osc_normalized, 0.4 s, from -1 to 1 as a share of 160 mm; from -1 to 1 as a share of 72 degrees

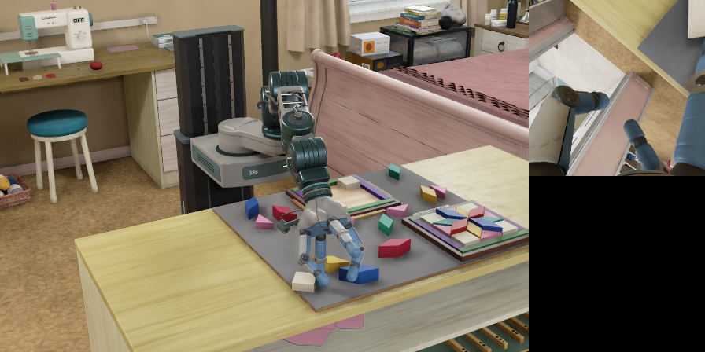R 875 -160 95, 66 -11 -74, 17 99 0, 35, tips 0 -27 157, 124 0 138, 0 27 158, -124 0 138. Base. Camera 1927 -815 825, -83 40 -38, 44 90 -3

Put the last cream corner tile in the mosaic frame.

[-0.073, -0.062, -0.001, 0.000, 0.000, 0.000, 0.56, 0.000, 0.000, 0.000, -0.003, 0.000, 0.006, 0.000, 0.000, 0.000, 0.000, 0.000, 0.000, 0.000, 0.000, 0.000]
